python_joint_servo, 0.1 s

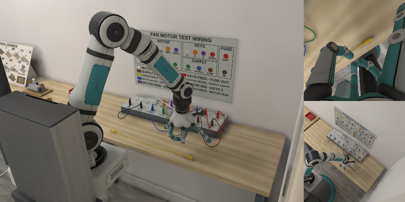R joints 27 17 123 1 40 157, 443 -195 78, 0 1 -100, -100 9 0, 17, tips 0 -16 133, 113 -37 129, 10 14 132, -10 13 132, -107 -35 134. Torso joints 604. Base. Camera -489 -626 814, 75 47 -46, 50 -86 -5
arm.servo_j([0.478, 0.298, 2.151, 0.013, 0.690, 2.746])
arm.gripper.move(0.017)
arm.move_thumb(0.000, -0.016, 0.133)
arm.move_index(0.113, -0.037, 0.129)
arm.move_middle(0.010, 0.014, 0.132)
arm.move_ring(-0.010, 0.013, 0.132)
arm.move_little(-0.107, -0.035, 0.134)
torso.move(0.604)
base.move(0.000, 0.000, 0.000)

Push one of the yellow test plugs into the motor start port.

arm.servo_j([0.519, 0.342, 2.171, 0.000, 0.627, 2.728])
arm.gripper.move(0.016)
arm.move_little(-0.110, -0.036, 0.131)
